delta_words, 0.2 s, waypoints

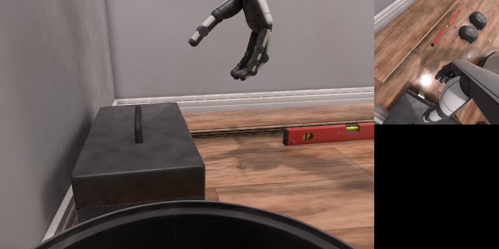R 76 99 783, -61 79 -8, 78 61 11, 109, tips 21 -5 177, 30 126 178, 5 126 178, -18 131 173, -39 130 154. Camera 405, -1 33 94, 100 3 0

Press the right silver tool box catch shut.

R right 1 up 5 near 1 tipaway 0 open 24t501489498i500516500m500517500r500514499l499516492
